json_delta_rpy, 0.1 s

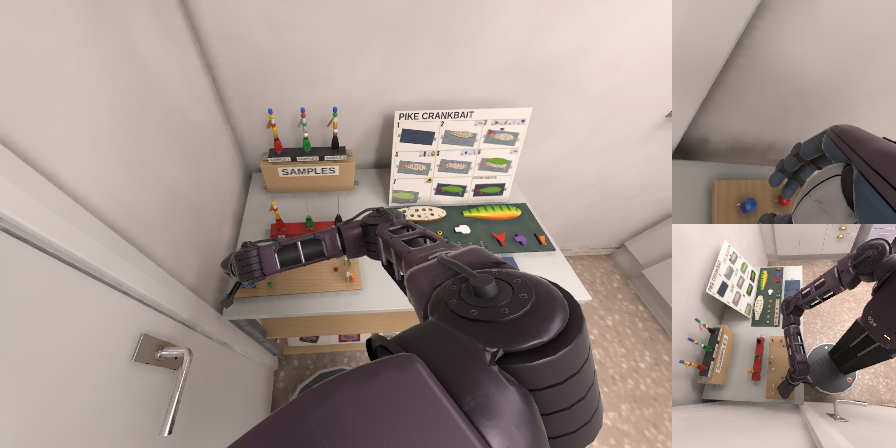R 472 15 56, 0 1 -100, 94 35 0, 20, tips 12 23 105, 20 56 105, 5 55 105, -8 34 55, -18 33 49. Base. Head -34 54. Camera 112 -43 668, 49 -33 -81, -56 -83 0

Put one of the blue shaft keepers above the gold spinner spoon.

{"arm": {"position": {"x": 0.1, "y": 0.9, "z": -2.3}}}
